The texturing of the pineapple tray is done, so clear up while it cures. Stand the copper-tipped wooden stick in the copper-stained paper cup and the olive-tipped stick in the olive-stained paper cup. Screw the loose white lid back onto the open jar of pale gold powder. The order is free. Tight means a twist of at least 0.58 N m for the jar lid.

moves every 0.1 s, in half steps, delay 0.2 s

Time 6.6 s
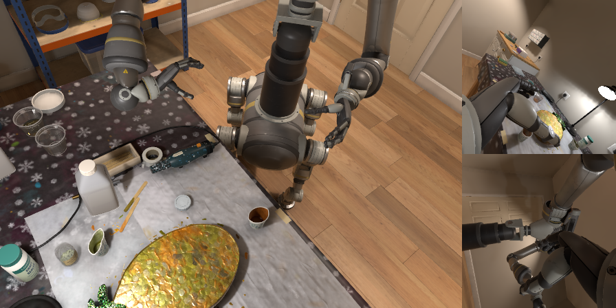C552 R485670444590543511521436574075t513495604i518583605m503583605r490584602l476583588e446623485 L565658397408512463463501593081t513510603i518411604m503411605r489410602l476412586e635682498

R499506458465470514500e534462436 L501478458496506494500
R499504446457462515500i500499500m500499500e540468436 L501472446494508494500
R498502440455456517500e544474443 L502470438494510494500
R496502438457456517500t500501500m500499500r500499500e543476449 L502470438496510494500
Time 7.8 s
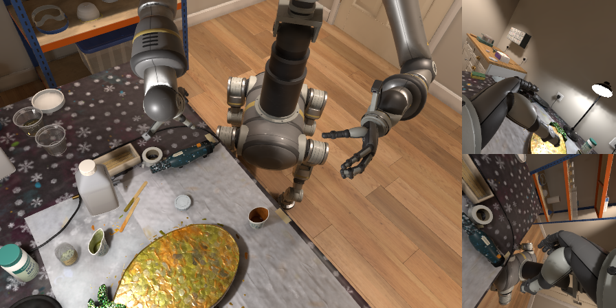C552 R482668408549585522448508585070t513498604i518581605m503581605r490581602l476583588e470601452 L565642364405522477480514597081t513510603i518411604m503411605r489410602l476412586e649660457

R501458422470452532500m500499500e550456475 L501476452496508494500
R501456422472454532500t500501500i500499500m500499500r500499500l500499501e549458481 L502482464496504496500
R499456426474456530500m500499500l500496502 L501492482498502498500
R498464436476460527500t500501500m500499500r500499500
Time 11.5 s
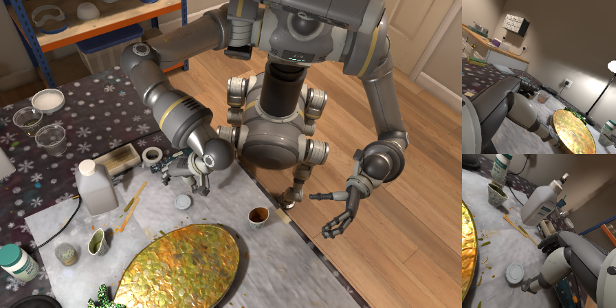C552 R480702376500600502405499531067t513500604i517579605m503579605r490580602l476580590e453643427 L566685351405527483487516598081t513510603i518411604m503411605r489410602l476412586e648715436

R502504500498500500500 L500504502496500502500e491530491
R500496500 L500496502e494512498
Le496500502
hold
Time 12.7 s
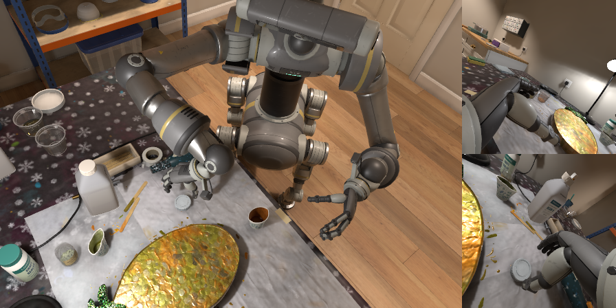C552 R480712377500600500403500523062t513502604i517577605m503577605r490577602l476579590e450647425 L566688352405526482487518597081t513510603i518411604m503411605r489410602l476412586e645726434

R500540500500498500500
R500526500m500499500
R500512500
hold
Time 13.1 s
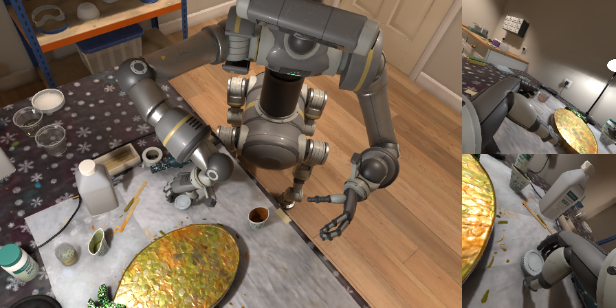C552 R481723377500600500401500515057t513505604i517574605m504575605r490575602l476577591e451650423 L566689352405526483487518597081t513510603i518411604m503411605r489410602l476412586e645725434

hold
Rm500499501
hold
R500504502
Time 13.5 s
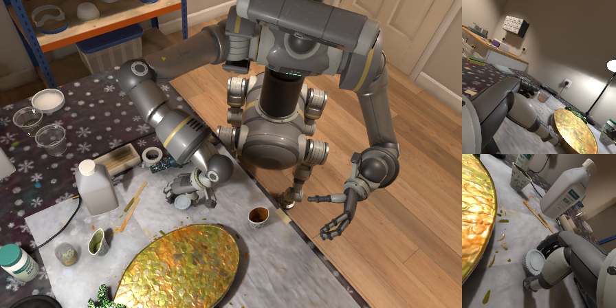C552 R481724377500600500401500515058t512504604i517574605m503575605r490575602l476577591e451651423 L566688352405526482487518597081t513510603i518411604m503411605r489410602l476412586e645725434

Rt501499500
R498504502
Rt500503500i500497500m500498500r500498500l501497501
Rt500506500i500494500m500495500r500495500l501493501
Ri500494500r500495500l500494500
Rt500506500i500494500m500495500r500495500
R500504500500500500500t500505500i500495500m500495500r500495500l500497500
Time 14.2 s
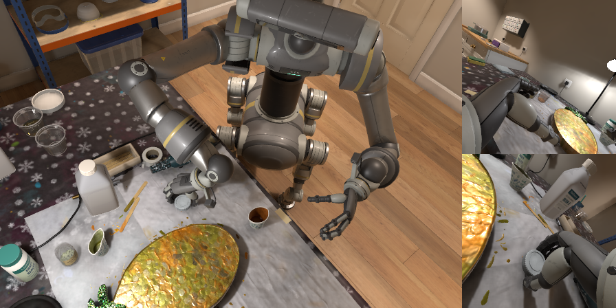C552 R481723377500600500401500515053t513506604i517571605m504573605r490572602l477571592e451651423 L566688352405526482487518597081t513510603i518411604m503411605r489410602l476412586e645725434

Rt500505500i500495500r500495500l500495500
Rt500505500i500495500m500495500r500495500l500495500
Ri500495500m500496500r500495500l500496500
Rt500500501i501500500m500496500r500495500l500495500
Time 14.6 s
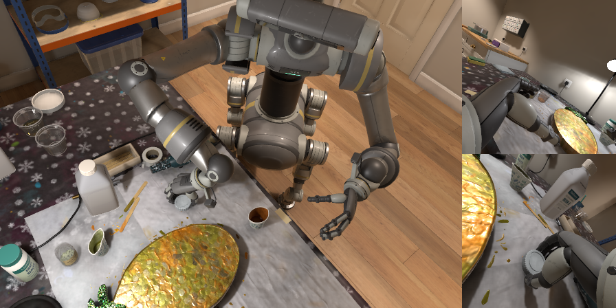C552 R481723377500600500401500515045t513510604i517566605m504568605r490566602l477566592e451651423 L566688352405526482487518597081t513510603i518411604m503411605r489410602l476412586e645725434

Rm500496500r499495500l500495500
Rt500502500i500499500m500501500r499499500l500499500
Rt501515498i499493500m500498500
Rt502528494i499486498m500494499r500501500
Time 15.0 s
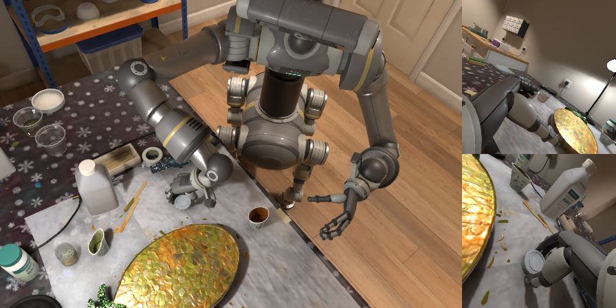C552 R481723377500600500401500515043t513510605i518566605m504564605r489560602l477560592e451651423 L566688352405526482487518597081t513510603i518411604m503411605r489410602l476412586e645725434

Rt503535489i499481496m500490498
Rt502532490i499480495m500490497
R500504502t503533489i499478494m500487496r500497500l500498500
Rm500487497
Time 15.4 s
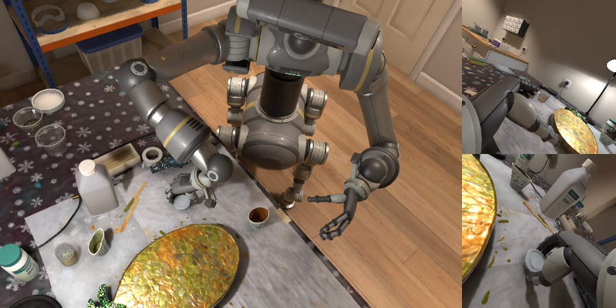C552 R481723377500600500401500515038t513515604i518566605m503565605r489560602l477562592e451651423 L566688352405526482487518597081t513510603i518411604m503411605r489410602l476412586e645725434

Ri500477495
hold
R500500500
R498480500
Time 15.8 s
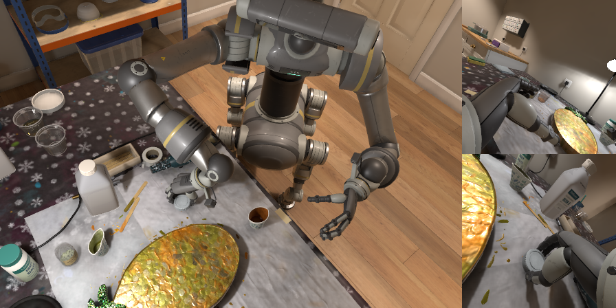C552 R481723377500600500401500515038t513515604i518566605m503565605r489558602l477560592e451651423 L566688352405526482487518597081t513510603i518411604m503411605r489410602l476412586e645725434

R494456496502498500500
R469448478504490500500t501532489
R443456456508480501500t500525493i499482496m501490497
R422470441510474503500t500522494
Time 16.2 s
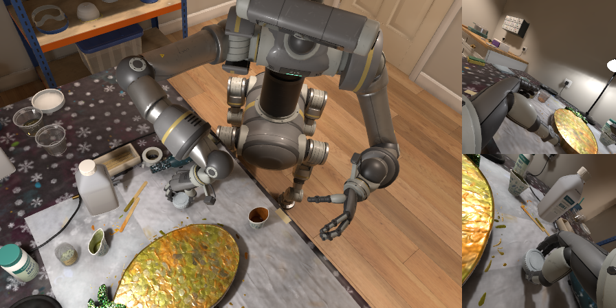C552 R480717376500600501401499513038t513515604i518566606m503564605r489558602l477560592e450649424 L566688352405526482487518597081t513510603i518411604m503411605r489410602l476412586e645725434

R414476436510472505500t502523494i499483496
R410478434512472505500t503525494
R410480434512472503500t503529492i499482496e504488496
R412480434512470503500t503532490i499480495m501489497
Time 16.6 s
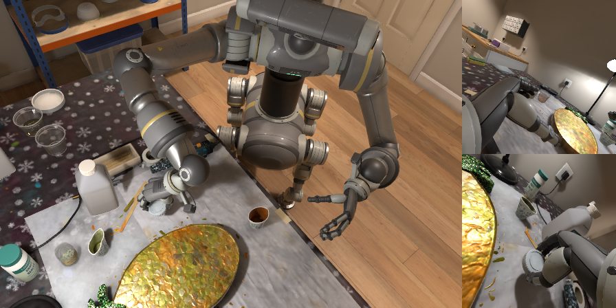C552 R463711364497600508400497494039t511514604i518565605m503564605r489558602l477560592e448646427 L566688352405526482487518597081t513510603i518411604m503411605r489410602l476412586e645725434

R412480432512470505500t504534489i499479495
R410480434510470505500m500488497
R412482434510470503500
R412482434512470503500
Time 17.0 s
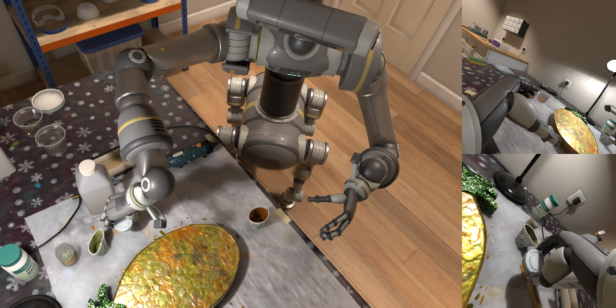C552 R444706350492598516404496473038t512514604i518565605m504564605r489558602l477560592e450644425 L566688352405526482487518597081t513510603i518411604m503411605r489410602l476412586e645726434

R416482435512470505500
R427484443508474504500
R443488454506480502500
R454494463506484502500
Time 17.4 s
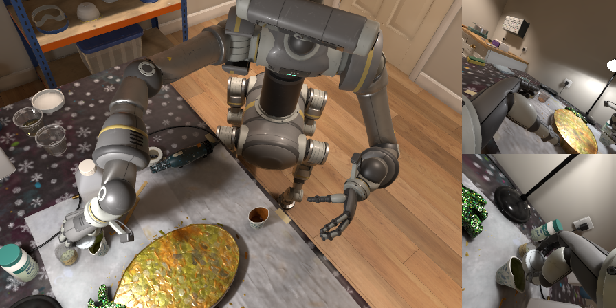C552 R425702336486597522412497453038t512514604i518565605m503564605r489558602l477560592e456647418 L566688352405526482487518597081t513510603i518411604m503411605r489410602l476412586e645726434

R472512474504490502500
R485522487502494502500
R492516496t504528492i499481496m501490497
Rt503524494i499484497m501491498
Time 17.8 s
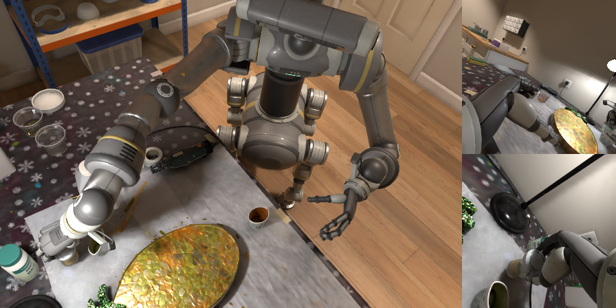C552 R417702330483596524417498445038t512514604i518565605m503564605r489558602l477560592e467654409 L566688352405526482487518597081t513510603i518411604m503411605r489410602l476412586e645726434

R500500498
hold
hold
R496510508504500502500
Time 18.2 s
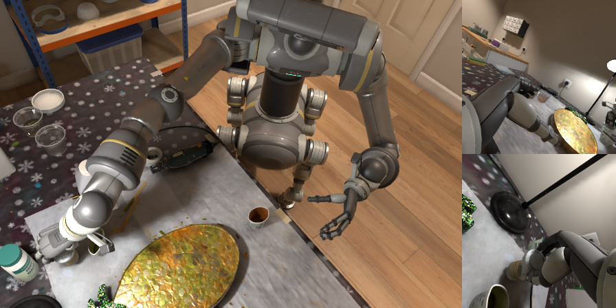C552 R416704329482596523417498444039t513514604i518566605m503564605r489558602l477560592e470657407 L566688352405526482487518597081t513510603i518411604m503411605r489410602l476412586e645726434

R493520514506500504500
R493524512
R493520510
R496512508
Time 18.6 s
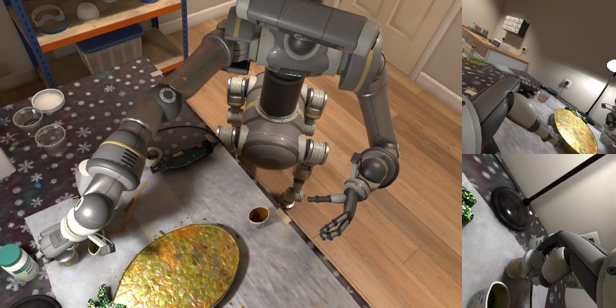C552 R415706331480595526417498444039t513514604i518566605m503564605r489558602l477560592e469657408 L566688352405526482487518597081t513510603i518411604m503411605r489410602l476412586e645726434

R496504508
R496500508
R494500508498500498500
R491502509491500491500
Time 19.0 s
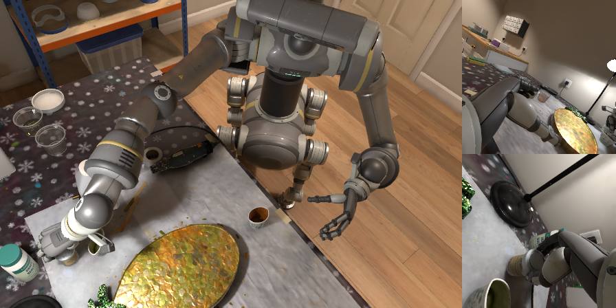C552 R414708333480595526417498444039t513514604i518566605m503564605r489558602l477560592e465657410 L566688352405526482487518597081t513510603i518411604m503411605r489410602l476412586e645726434

R493502510479500487500
R493502512473500482500
R493504510473500482500
R496506508475500482500
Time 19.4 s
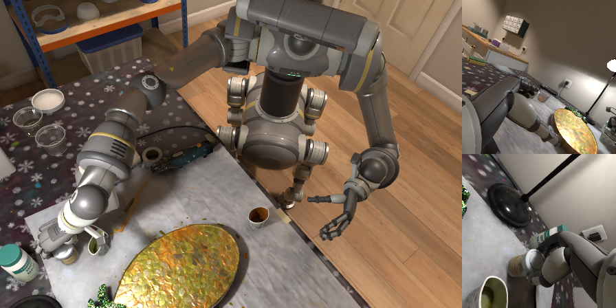C552 R413709334486598516417498444039t513514604i518566605m503564605r489558602l477560592e458654416 L566688352405526482487518597081t513510603i518411604m503411605r489410602l476412586e645726434

R496508508479500487500t501525493i499483496m500490497
R496512506489500491500t502528492i499481496m500489497
R498516502t502532490i499479495
Rt502533490i499479495m501488497
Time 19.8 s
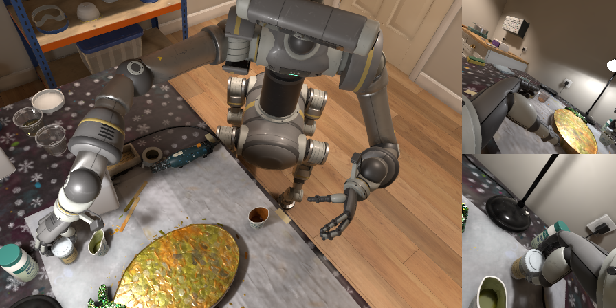C552 R412709335498600498417498445038t513514604i518565605m503564605r489558602l477560592e448653426 L566688352405526482487518597081t513510603i518411604m503411605r489410602l476412586e645726434

R498516502
hold
hold
R502502496515490509500
R507492490529478516500
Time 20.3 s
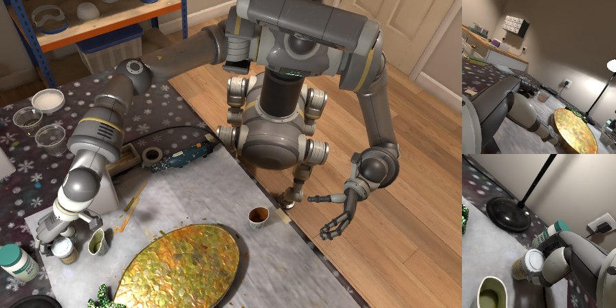C552 R412709335499600498417498444038t513514604i517565605m503564605r489558602l477560592e448653426 L566688352405526482487518597081t513510603i518411604m503411605r489410602l476412586e645726434

R511492485537464518500
R511492487537458516500t501526493i500483496m501490497
R506500492527468510500t501523495i500484497m501491498
R502506498518484505500
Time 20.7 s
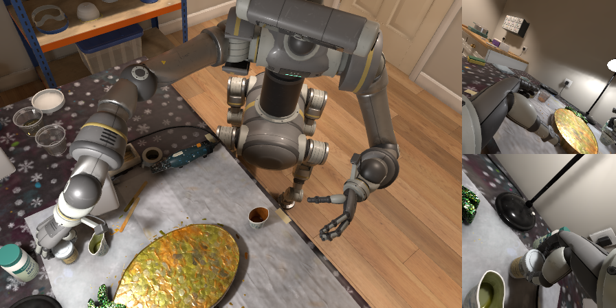C552 R413708334489598514426501433038t512514604i517565605m503564605r489558602l477560592e453653421 L566689352405526483487518597081t513510603i518411604m503411605r489410602l476412586e645726434

R498506502508494502500
R498502506
R496502508t503525494
R494502508498500498500
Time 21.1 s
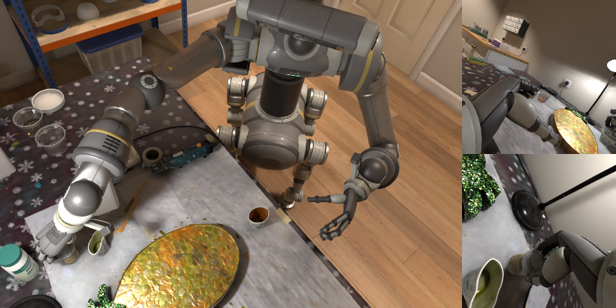C552 R413708334481595526437508423039t511513604i518565605m504564605r489558602l477560592e457655416 L566688352405526482487518597081t513510603i518411604m503411605r489410602l476412586e645726434

R493502510488500493500
R493502512479500487500
R491502511473500482500
R494504508473500480500
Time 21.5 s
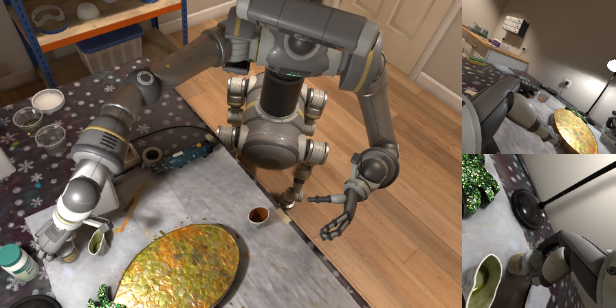C552 R412709335482596523438507422039t512513604i518565605m504564605r489558602l477560592e454654420 L566688352405526483487518597081t513510603i518411604m503411605r489410602l476412586e645726434

R496506508475500482500
R496506508479500487500
R498508506488500493500
R500510502496500498500
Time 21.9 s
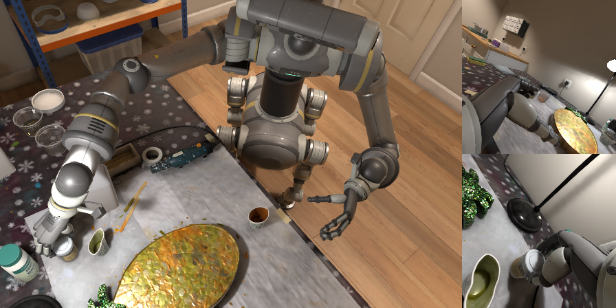C552 R411709337495600504438500421039t512513604i518565605m504564605r489558602l477560592e445654430 L566688352405526482487518597081t513510603i518411604m503411605r489410602l476412586e645726434

R500508498
hold
Rt503528492i499483496m500490497
R500504500t504531491i499481496m500489497
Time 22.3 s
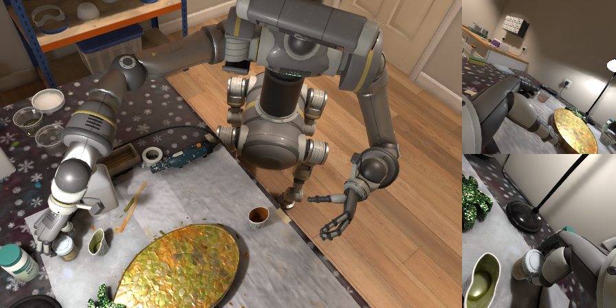C552 R411710337498600498438498422039t512513604i518565605m504564605r489558602l477560592e443655433 L566688352405526482487518597081t513510603i518411604m503411605r489410602l476412586e645726434

R500504500500504500500t504534489i499479495m500488496
R498504500502526498500e513490483
R498506498504550496500
R500506498502562496500
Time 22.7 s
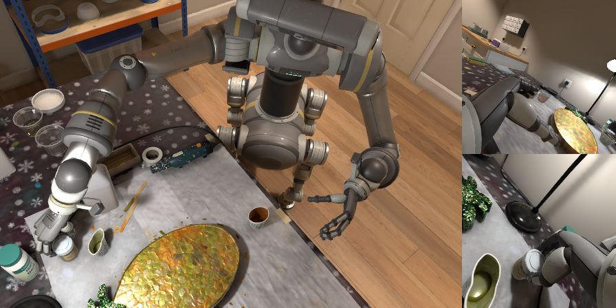C552 R411710337499600498436498424038t512514604i518565605m503564605r489558602l477560592e443655433 L566688352405526482487518597081t513510603i518411604m503411605r489410602l476412586e645726434

R500506500502564498500t504530491i499481496m500489497
R498506500502564500500t504534489i499479495
R500504500502560500500
R500492502502538500500
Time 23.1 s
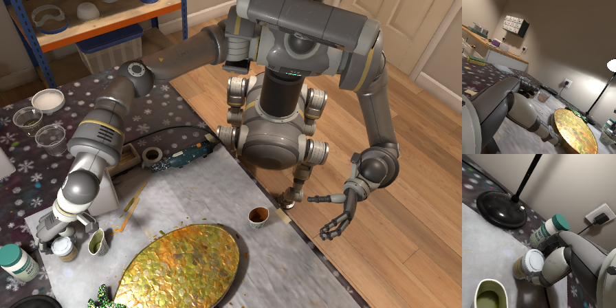C552 R411710337501600499409500458038t513514604i518565605m503564605r489558602l477560592e449654425 L566688352405526482487518597081t513510603i518411604m503411605r489410602l476412586e645725434

R500478502
R498466500500502500500t503530491i499481496
R500466500t502524494i499484497m501491498
R500482500
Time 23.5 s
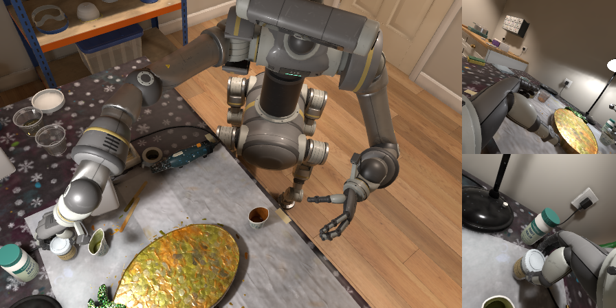C552 R411708337500600500402500480038t513514604i518565605m503564605r489558602l477560592e455654418 L566688352405526482487518597081t513510603i518411604m503411605r489410602l476412586e645726434

R500496500
hold
hold
hold
R500474500
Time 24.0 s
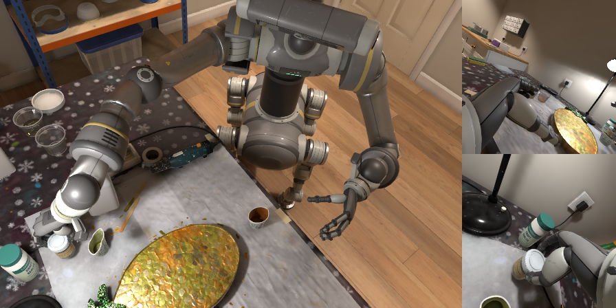C552 R411704337500600500402500480039t513514604i518566605m503564605r489558602l477560592e455652419 L566688352405526482487518597081t513510603i518411604m503411605r489410602l476412586e645725434

R504450502500498500500 L498500500t500499500r500501500
R521446511494488500500 L486494503500506498500i500501500m500501500
R539462520490478499500t501524495 L472490504500510494500
R546470527488472499500t501527493i500482496m501490497 L464486502501512492500t500499501i500502501m500502500r500502500l500502501
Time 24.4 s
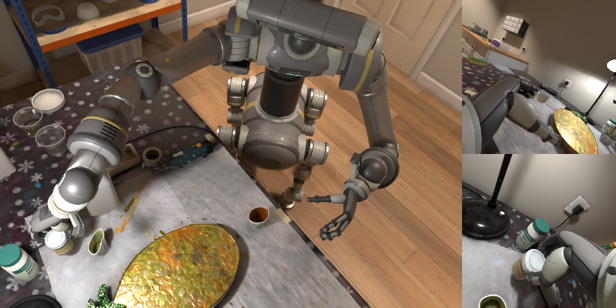C552 R412697337500600499402500478039t513514604i518566605m503564605r489558602l477560592e455649419 L565688352405526483487518598081t513510603i518411604m503411605r489410602l476412586e645725434

R562474532484464499500t501524494i500484497m501491497 L448480503499520490500m500502500
R580478539480456499500t501528492i499482496m501490497 L430474506499526486500
R591480546478450499500t501526493i499483496m500491497 L411466508501532484500t500497501i500502501m500502500r500502500
R599478550476444498500t502529492i499481496m500490497e454530599 L399462508501536482500t500493502i500504501l500501501
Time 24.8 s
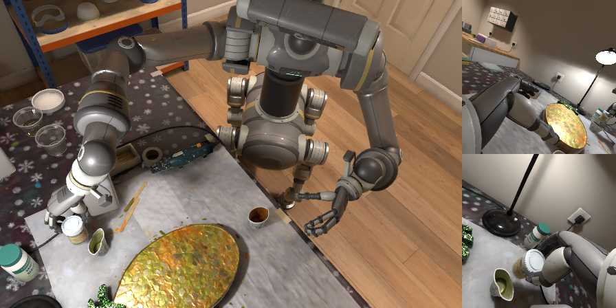C552 R423691343502599489410496456038t512514604i519565605m504564605r489558602l477560592e442644436 L555685353405532495501519598081t513509604i518413605m503413605r490413602l477414587e643722426

R603476553474440498500t503532490i499480495m500488497e462540596 L391460507499538480500t500498500i500501500l500499499
R601478552474440498500t504534489i499479495 L389460509499538480500t500498500i500501500r500502500l500501501
R601476552474442498500 L391460511499538480500t500492501i500499500m500503500r500504500l500504502
R601478550474442498500t504533489 L391462511499538480500t500500499i500495499m500502500r500501500l500502501
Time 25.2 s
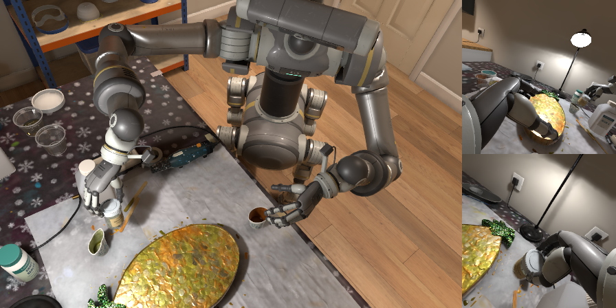C552 R444686353510596473435486426038t511514604i518565605m503564605r489558602l477560592e432648457 L534677355413545519529517594075t513504605i518418607m503414605r490414602l477415587e633712407

R601478550474440498500 L395474513501534482500t500500499i500498498m500504500r500503500l500502501
R601478550476440498500 L404498522501524488500i500500499r500502500e432454468
R599478548476442498500 L420524531500512494500i500500499e459476485
R593480544476446498500 L432540534e468504502
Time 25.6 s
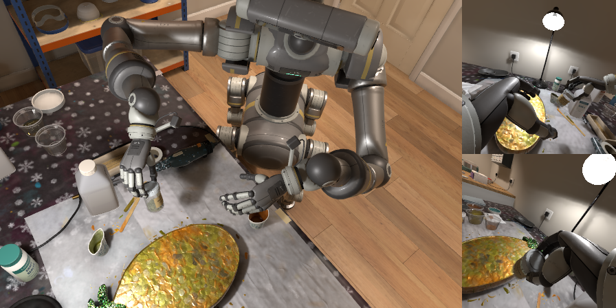C552 R466681364524589463470470409038t512514604i519565605m503564605r489558602l477560592e429653472 L511671359427555541555511583072t513502604i517418606m503417605r490418602l477417589e614698393

R576484537480454499500 L438546536i500497498e467522512
R556488528484464499500 L442548536t500497501i500495499m500501500
R537490516490478499500 L448544533t500500501i500498498
Rt504525493i498482496m501490497 L452538529
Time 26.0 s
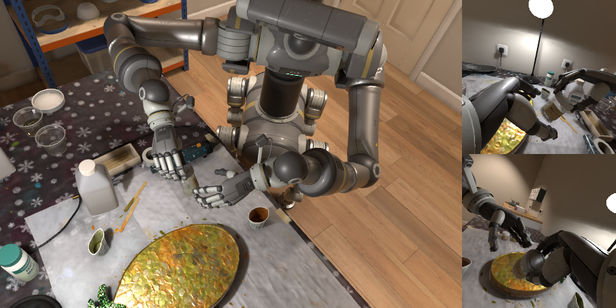C552 R484677373539583460503456410038t512514604i519565605m503564605r489558602l477560592e429656480 L497680366430557543557510581070t513502604i517421607m503419605r490419602l477418589e606697392

Rt504523494i498484496 L460532526t500496500i500497499m500503500r500504500l500502501
L467528520t500494499i500500499m500505500r500505500l500505502
Ri499484497m500491498 L475522514t500491499i500505500m500508500r500508500l500508503
L481514511t500491500i500509500m500510500r500509500l500509502
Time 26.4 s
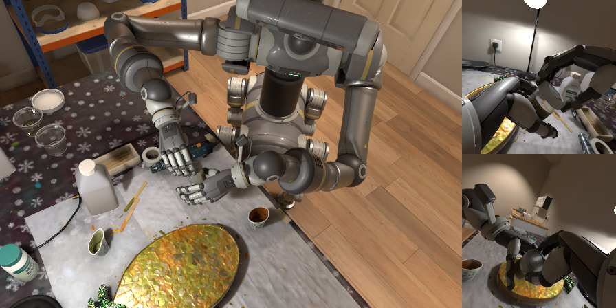C552 R488676374541582460509453412039t513513604i517565605m504564605r489558602l477560592e429656481 L487687372429556543557510581068t513499605i517417605m503421605r490421602l477419589e599702395

L490508505t500490500i500510500m500511500r500510500l500510501
Lt500501500i500511500m500511500r500510500l500510500
R502500500t501524495 Li500511500m500505500r500505500l500503500
Lt500501500i500503500m500499500r500504500l500502500
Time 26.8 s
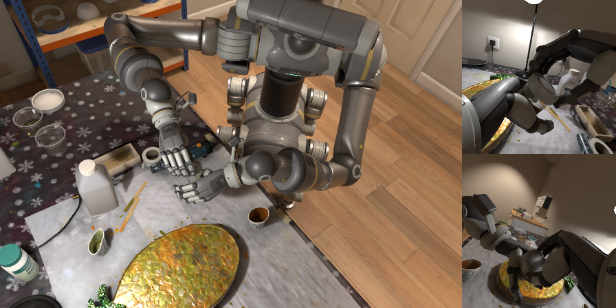C552 R488676374541582461509453412039t514514604i517565605m503564605r489558602l477560592e429656481 L484690374429556543557510581046t513489605i517428605m504433605r490432602l477432592e596703397

Lt500490500m500499500l500501500
Li500499500r500501500
Lt500491499i500502500m500503500r500502500l500503500
Rt502527493 Lt500493499i500504500m500505500r500504500l500504500
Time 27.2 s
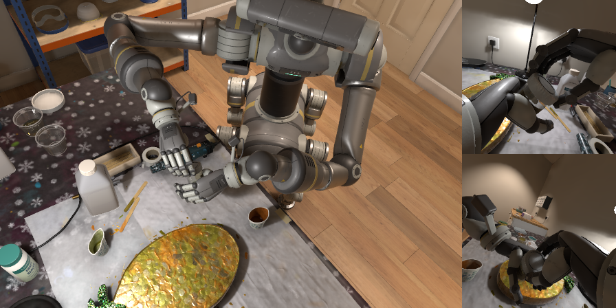C552 R488676374541582460509453412039t513513605i517565605m503563605r489558602l477560592e429656481 L484690374429556543557510581040t513487605i517433605m504435605r490437602l477435592e596703397

Rt502531491i500481496m501490497 Lt500494499i500504499m500505499r500505500l500505500
R500500500500498500500t503534489i500479495m501489497 Lt500495499i500504499m500504499r500504500l500504500
Lt500496500i500503500m500504500r500503500l500504500
Li500502500r500502500
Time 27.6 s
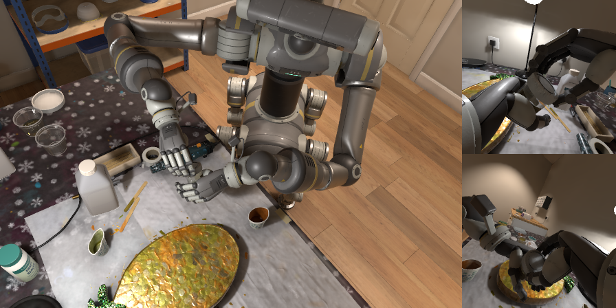C552 R488676374541582460509453412038t512514605i517565605m503564605r489558602l477560592e429656481 L484690374429556543557510582028t513479604i517438605m504441605r490442602l477440592e596704397

Lt500497500i500502500m500502500r500502500l500502500
Lt501496500i500503500m500503500r500503500l500503500
Lt501496499i500503500r500503500
R502502502 Lt500496499i500503500m500503500r500503500l500503500
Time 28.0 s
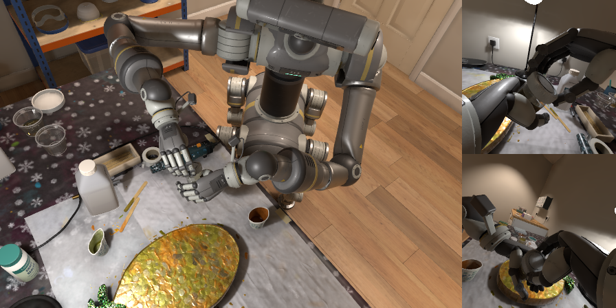C552 R488676374542582461510453412038t512514604i518565606m503564605r489558602l477560592e429656481 L484690374429556542557510582022t513476604i517440605m504444605r490444602l477443592e596704397

Li500503500r500503500
Lt500497500m500502500l500502500
hold
Lt501497500i500501500m500502500r500501500l500502500
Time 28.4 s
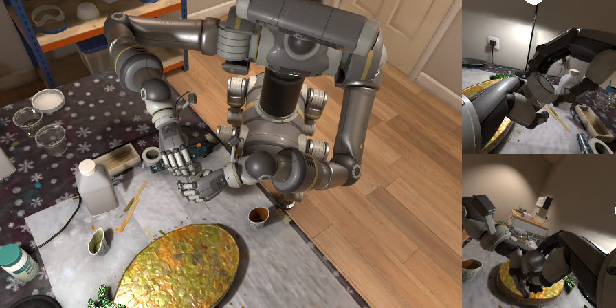C552 R488676374542582460510453412038t512514604i518565606m503564605r489558602l477560592e429656481 L484690374429556542557510582015t513473603i517444605m504447605r490448602l477446592e596704397

Li500502500r500502500l500502500
Lt500497500m500502500
hold
hold
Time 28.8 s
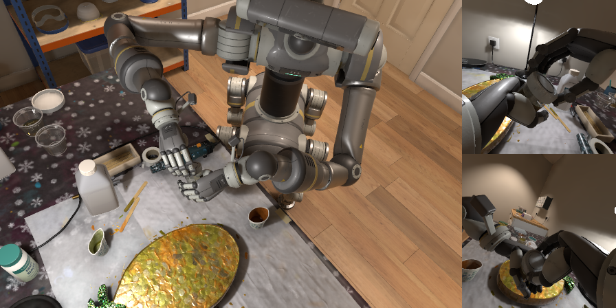C552 R488676374542582460509453412038t512514604i518566606m503564605r489558602l477560592e429656481 L484690374429556542557510582012t513472603i517446605m504449605r490450602l477449592e596704397

Lt501496499
Lt501495498i500502499m500501499
Lt501492498i500505499m500503499r500502500l500502500
hold
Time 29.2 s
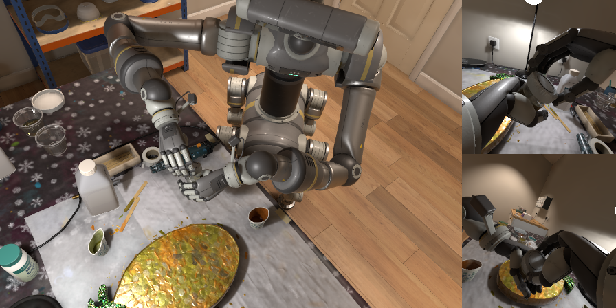C552 R488676374542582460509453412038t512514604i518566606m503564605r489558602l477560592e429656481 L484690374429556542557510582009t513470603i517447605m504450605r490451602l477449592e596704397

Lt501493498i500504499
Lt501492498i500504499m500501500
Li500505499m500501500
Lt501491497
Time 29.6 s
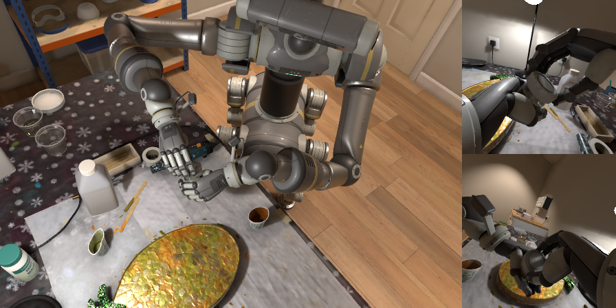C552 R488676374542582460509453412038t512514604i518566606m503564605r489558602l477560592e429656481 L484690374429556542557510582004t513467602i517449604m504453604r490453602l477451592e596704397

Lt501490496i500505498m500502499
hold
R502502502504508496500 Lt502490496i500506498m500502499
R502502500515526487500
R502502500523542477500 Lt502489496m500502499
R502502500528552474500 Lt501488495i499506498
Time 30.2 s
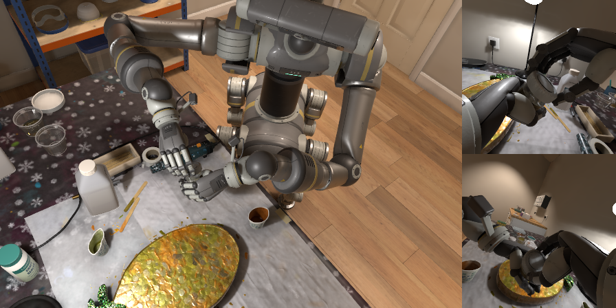C552 R488676374541582460504454411038t511515604i518566606m503564605r489558602l477560592e429656481 L484690374429556542557510582000t513465601i518451603m504455603r490453602l477451592e596704397

R502502500534566468500
R502502500541580460500t507532489i498478494m501487496 Lt501486494i499507498
R502502498545586457500
R502500500547588457500 Lt501485494i500508498m500501500
